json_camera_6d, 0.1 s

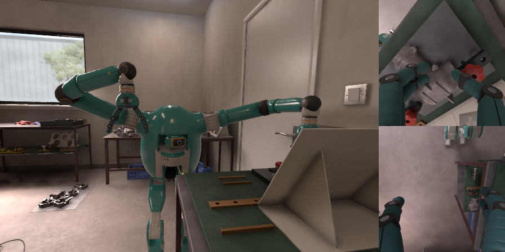R -252 14 731, -2 99 10, 99 0 15, 126, tips 0 -75 146, 12 74 147, -12 74 147. L 510 139 776, -3 100 9, 80 8 -59, 37, tips 0 25 145, 12 -30 147, -12 -29 146. Base. Camera 1178, 2 -99 -10
{"right": {"position": [-0.252, 0.014, 0.731], "rotation": [-0.153, -0.105, 0.983, 0.988, 0.000, 0.153], "gripper": 0.126, "thumb": [0.000, -0.075, 0.146], "index": [0.012, 0.074, 0.147], "middle": [-0.012, 0.074, 0.147]}, "left": {"position": [0.510, 0.139, 0.776], "rotation": [0.597, -0.053, 0.800, 0.801, 0.079, -0.593], "gripper": 0.037, "thumb": [0.000, 0.025, 0.145], "index": [0.012, -0.030, 0.147], "middle": [-0.012, -0.029, 0.146]}, "base": [0.000, 0.000, 0.000]}

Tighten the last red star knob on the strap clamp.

{"right": {"position": [-0.251, 0.014, 0.730], "rotation": [-0.152, -0.106, 0.983, 0.988, 0.002, 0.153], "gripper": 0.126, "thumb": [0.000, -0.075, 0.146], "index": [0.012, 0.074, 0.147], "middle": [-0.012, 0.074, 0.147]}, "left": {"position": [0.532, 0.141, 0.780], "rotation": [0.592, -0.056, 0.804, 0.805, 0.082, -0.587], "gripper": 0.041, "thumb": [0.000, 0.030, 0.146], "index": [0.012, -0.030, 0.147], "middle": [-0.012, -0.029, 0.146]}, "base": [0.000, 0.000, 0.000]}
